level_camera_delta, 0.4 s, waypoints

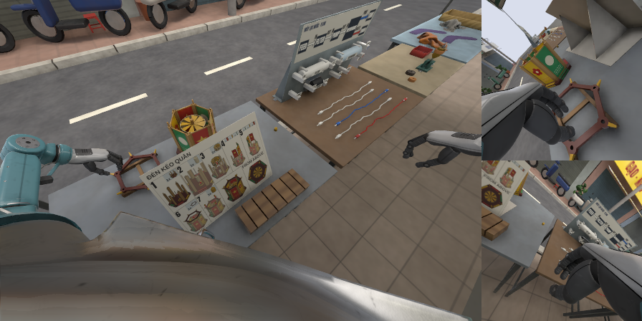R 540 410 282, 1 100 3, -36 -2 93, 21, tips 15 29 124, 24 65 125, 6 65 125. L -505 546 323, 0 100 0, -78 0 -63, 28, tips 15 -25 124, 24 -68 125, 7 -68 125. Base. Head 15 56. Camera 648, 0 83 56, 100 0 0

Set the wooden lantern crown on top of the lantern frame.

R500500500500500500501t500500500i500500500m500500500 L487547486500499500501t500500500i500500500m500500500 B500500500 E499500
